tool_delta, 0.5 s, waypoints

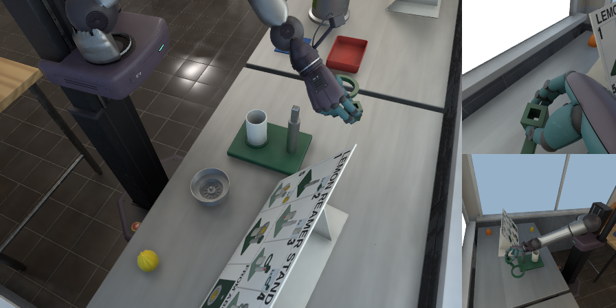R 241 584 541, 66 75 2, 3 0 -100, 28, tips 14 25 124, 23 67 125, 7 68 125, -10 43 56, -22 42 50. Base. Camera 760, -7 81 59, 100 9 0

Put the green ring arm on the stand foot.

R489499384549501447485t506536486i498483494m498483493r500499500l500500500 B500500500
